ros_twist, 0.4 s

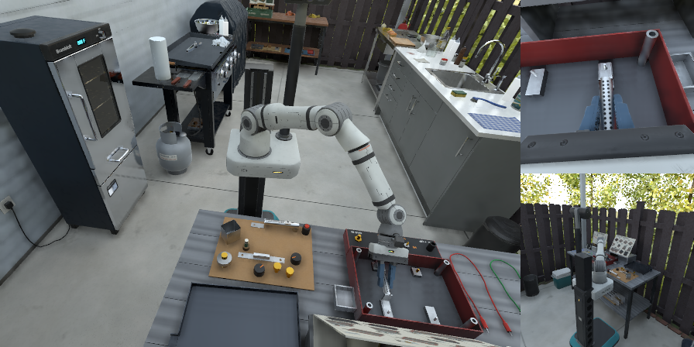R 694 443 916, 70 -8 -71, -12 -99 0, 20. Base. Camera 1163 -16 1726, -78 4 -63, -1 100 7

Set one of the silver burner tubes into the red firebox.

twist: {linear: {x: -0.002, y: -0.001, z: 0.000}, angular: {x: 0.00, y: -0.01, z: 0.00}}
gripper: {position: 0.035}
cmd_vel: {linear: {x: 0.000, y: 0.000}, angular: {z: 0.000}}
